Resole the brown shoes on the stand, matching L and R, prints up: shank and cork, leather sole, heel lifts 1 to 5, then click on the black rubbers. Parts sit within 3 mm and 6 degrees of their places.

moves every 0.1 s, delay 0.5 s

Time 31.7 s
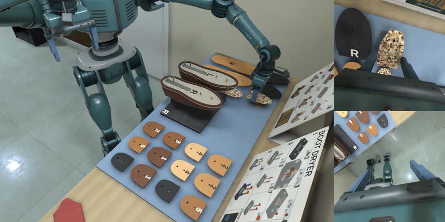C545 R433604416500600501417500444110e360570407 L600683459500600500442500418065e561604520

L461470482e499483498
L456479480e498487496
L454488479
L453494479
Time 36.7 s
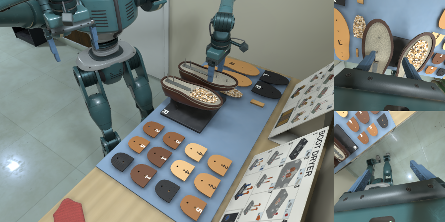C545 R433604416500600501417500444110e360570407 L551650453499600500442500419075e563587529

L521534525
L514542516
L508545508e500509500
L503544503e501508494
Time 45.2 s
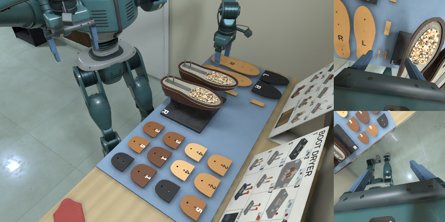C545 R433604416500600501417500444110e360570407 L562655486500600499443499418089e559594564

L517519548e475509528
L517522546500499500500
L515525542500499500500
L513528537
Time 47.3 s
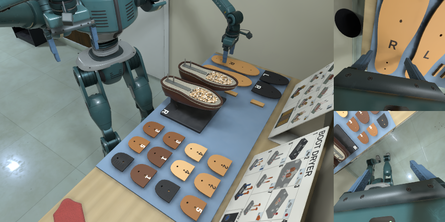C545 R433604416500600501417500444110e360570407 L583687540500600500447500415089e540600593

L500507500
hold
hold
hold
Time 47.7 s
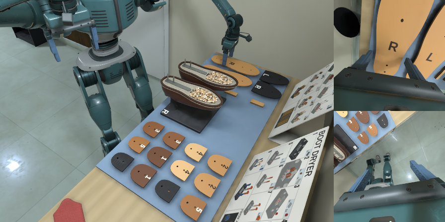C545 R433604416500600501417500444110e360570407 L583692540500600500447500415089e543600591

L500500500500500500479
hold
hold
hold
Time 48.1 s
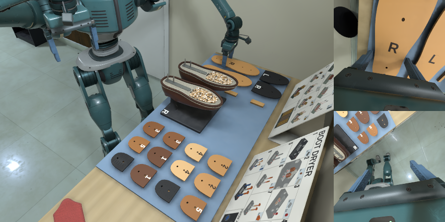C545 R433604416500600501417500444110e360570407 L583694540500600500447500415089e543600590

hold
hold
L500494500
L500485500
L499473499
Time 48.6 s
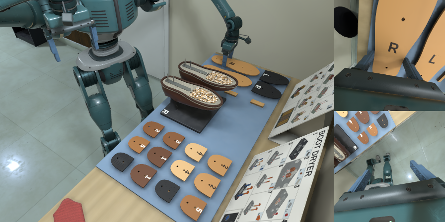C545 R433604416500600501417500444110e360570407 L583694540500600500447500415079e543600590

L497462497
L494456492
L491454487
L487456482e497503502
L483459475
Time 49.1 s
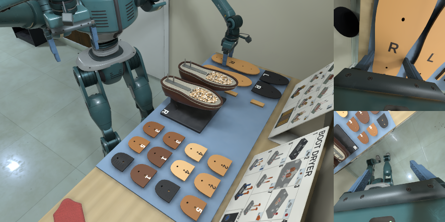C545 R433604416500600501417500444110e360570407 L583690540499600500447500415079e541599593

L479465469
L476472465
L474478462
L473484459
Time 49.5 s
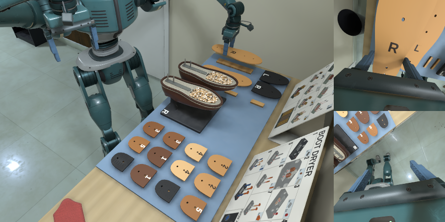C545 R433604416500600501417500444110e360570407 L579670535500600500447500415079e538600596

L472488458
L471491458
L471491458499500500500
L471491457
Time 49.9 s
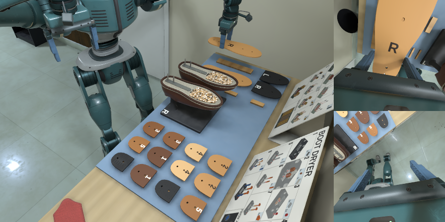C545 R433604416500600501417500444110e360570407 L570656522500600500447500415079e543599591

L471492457e521490457
L471492457e519486454
L471491457e516487450
L471491458e512489448
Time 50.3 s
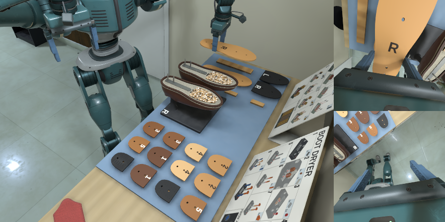C545 R433604416500600501417500444110e360570407 L557651504500600501447500415079e553596577

L471491458e508489447
L471491457e504490446
L471492458e500490448
L471493458
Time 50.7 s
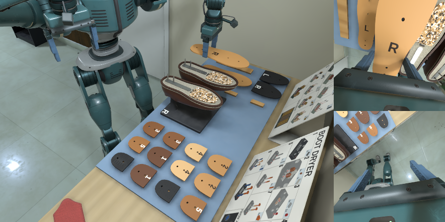C545 R433604416500600501417500444110e360570407 L543647486500600500447500415079e561591556

L473495460
L475498463
L479502469
L483506475
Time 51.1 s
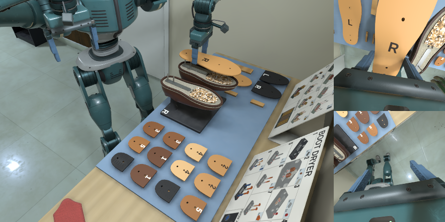C545 R433604416500600501417500444110e360570407 L530644467500600501447500415079e563586532

L488508482
L494509491
L498508497
L500506499
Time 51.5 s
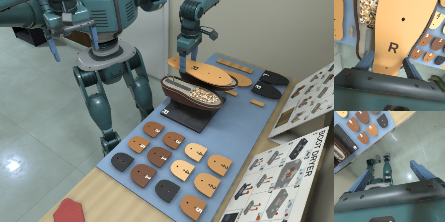C545 R433604416500600501417500444110e360570407 L518642451500600501447500415079e558584512

hold
hold
hold
hold
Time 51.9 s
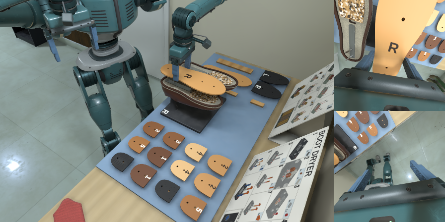C545 R433604416500600501417500444110e360570407 L514646445500600500447500415079e556586507

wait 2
L499505501
L499510501500501499500
L500512500e500502499
L500512500e500502499
L500512500
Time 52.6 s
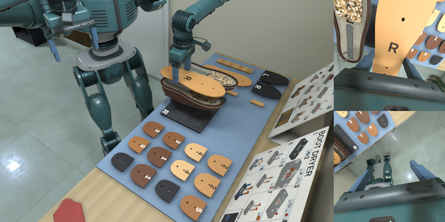C545 R433604416500600501417500444110e360570407 L514647444500600500447500415079e556586506

L500512500
L500511500
L500509500
L500506500
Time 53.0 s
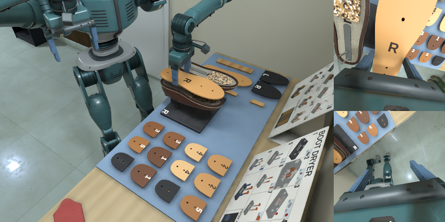C545 R433604416500600501417500444110e360570407 L514651445500600500446500416079e556588506

L500503500
hold
hold
hold
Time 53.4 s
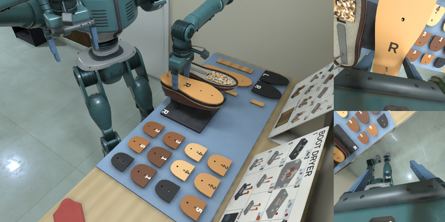C545 R433604416500600501417500444110e360570407 L514656445500600500446500416079e556590505

hold
hold
L500500500499500500510
hold
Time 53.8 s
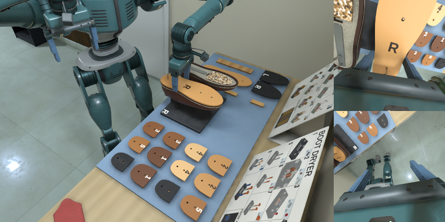C545 R433604416500600501417500444110e360570407 L513658445500600500446500416079e556591505

L500500500500500500500
hold
L500495500
L501485502
L505478508
L512477518
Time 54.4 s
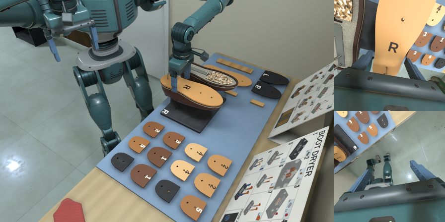C545 R433604416500600501417500444110e360570407 L513658445500600499446500416089e556591506

L520483529
L526490538500501500500
L530497542500502500500
L531503544501502500500e506502554
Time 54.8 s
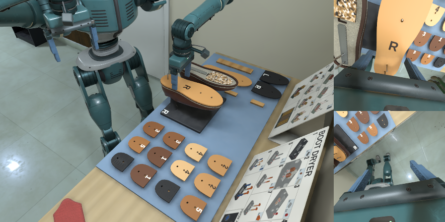C545 R433604416500600501417500444110e360570407 L514652446500600500446500416089e557588508

L530507544501502500500
L530508544
L530509544501502500500
L530510544
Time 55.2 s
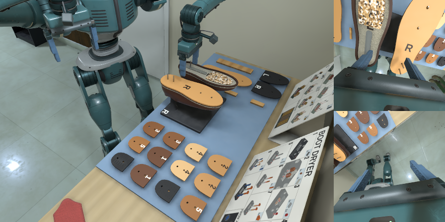C545 R433604416500600501417500444110e360570407 L525647461500600499445499417089e562587527

L529511542501502500500
L529512542500502500500
L529515542500502500500
L528519540501502499500
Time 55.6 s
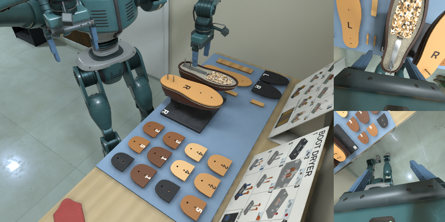C545 R433604416500600501417500444110e360570407 L539650480500600499442499418089e562591552

L526526537501502499500
L523533532
L519537526500501500500
L514539519500501500500
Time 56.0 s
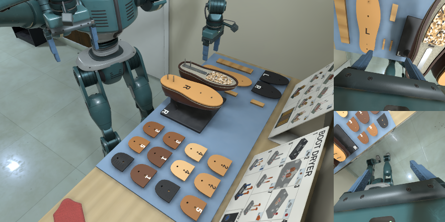C545 R433604416500600501417500444110e360570407 L552656498499600499440499420089e555596574

L509537512
L505532506
L502525503
L501517501
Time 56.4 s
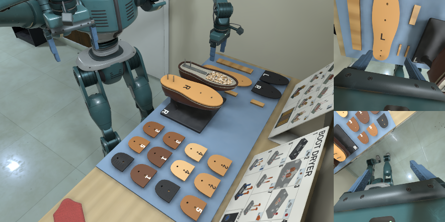C545 R433604416500600501417500444110e360570407 L563669512500600499438499421089e548597584

L500510500
L500506499500501500500
hold
L500501500500500500500
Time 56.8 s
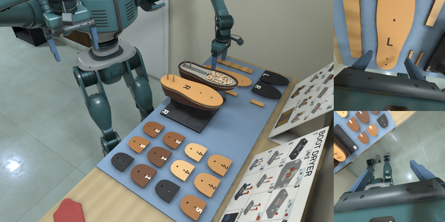C545 R433604416500600501417500444110e360570407 L565684516500600500438499422089e549598583

hold
hold
hold
hold
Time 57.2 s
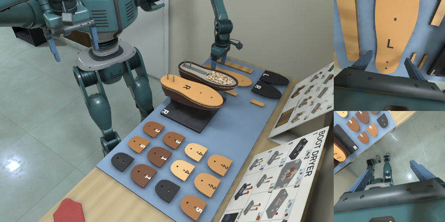C545 R433604416500600501417500444110e360570407 L565687516500600500437500422089e550598581

L500506500
L500512500
L500514500
L500512500
L500510500
L500507500
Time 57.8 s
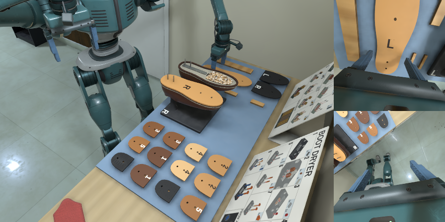C545 R433604416500600501417500444110e360570407 L565688516500600500437499422089e551598581

L500504500
hold
hold
hold
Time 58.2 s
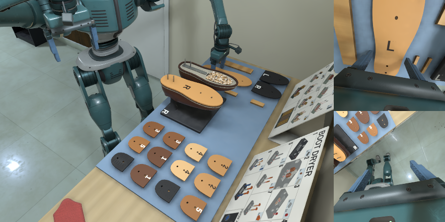C545 R433604416500600501417500444110e360570407 L565693516500600500437500422089e552599579

L500500500501500500479
hold
hold
hold
hold
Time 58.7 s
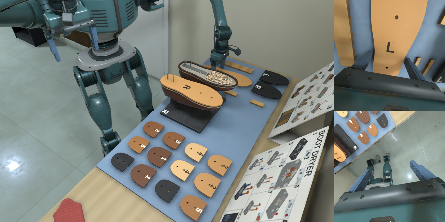C545 R433604416500600501417500444110e360570407 L565694516500600500437500422089e552599578

hold
L500494500
L500485500
L498474498
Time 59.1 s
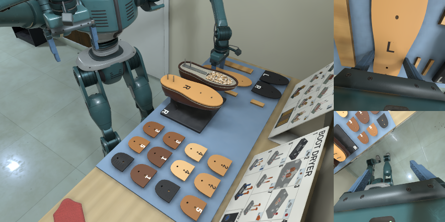C545 R433604416500600501417500444110e360570407 L565694516500600501437500422079e553599578

L496464495
L493458490
L489456485
L485459479
L481463473
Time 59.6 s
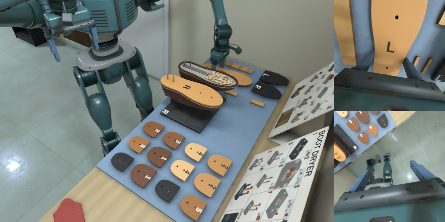C545 R433604416500600501417500444110e360570407 L565690516500600501437500422079e551598580

L478467468
L476471465499500500500
Re501500500 L475474464e517491467
L475475464
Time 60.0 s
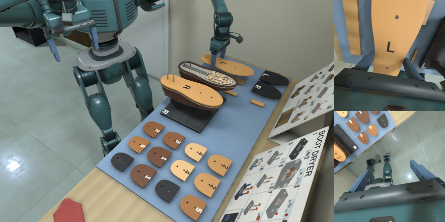C545 R433604416500600501417500444110e360570407 L562672511500600500438500422079e550597581

L476474464
L476476466
L477479467
L479483470
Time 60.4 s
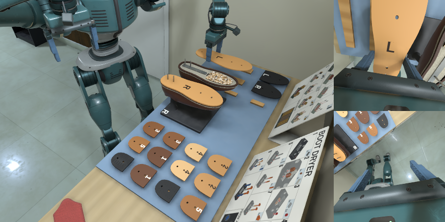C545 R433604416500600501417500444110e360570407 L551658497500600500437500422079e557595570

L482490475e504489470
L486498480
L491504486
L496508493
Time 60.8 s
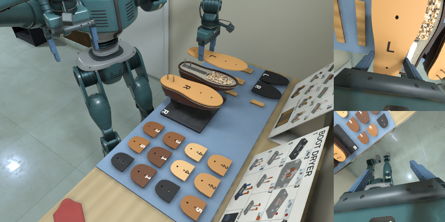C545 R433604416500600501417500444110e360570407 L540647482500600500437500422079e562590552

L499508498
L499506500
hold
hold
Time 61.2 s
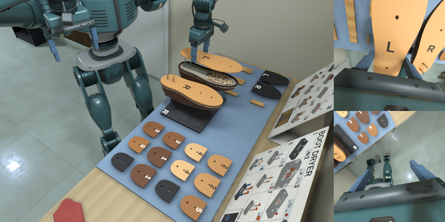C545 R433604416500600501417500444110e360570407 L533644472500600500437500422079e563587540

hold
hold
hold
hold
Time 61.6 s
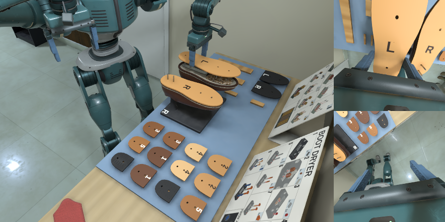C545 R433604416500600501417500444110e360570407 L532647471500600500438500422079e563588539

L501505500
L501510500500499499500
L500512500
L499512500
L500512500
L500512500
L500511500
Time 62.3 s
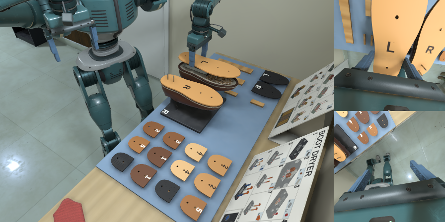C545 R433604416500600501417500444110e360570407 L532649471500600500438500422079e563589539

L500509500
L500506500
L500503500
hold
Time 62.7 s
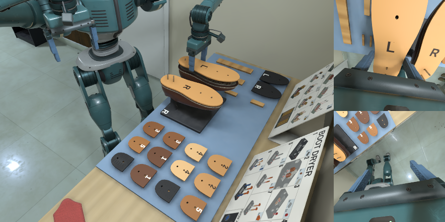C545 R433604416500600501417500444110e360570407 L532654471501600500438501421079e563591539

L500500500
hold
hold
hold
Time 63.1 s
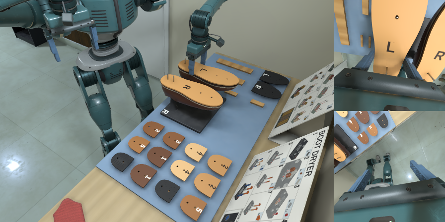C545 R433604416500600501417500444110e360570407 L532658471501600500438500421079e564592538

L500500500500500500513
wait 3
L500494500
L500484500
L500472500
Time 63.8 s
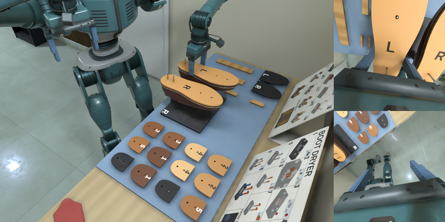C545 R433604416500600501417500444110e360570407 L532658471501600500438500421086e564592538

L500462500e498484501
L500460500e498482502
L499464500
L499471501
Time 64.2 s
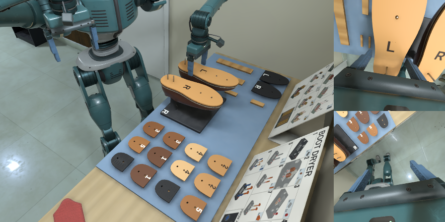C545 R433604416500600501417500444110e360570407 L532656471501600500438501421092e563591539

L500478500
L501486500
hold
L500499500
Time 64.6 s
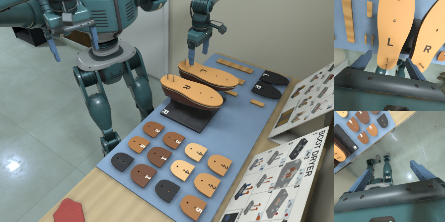C545 R433604416500600501417500444110e360570407 L532640471501600500438500421092e563584539

hold
hold
B500499502
B500498509
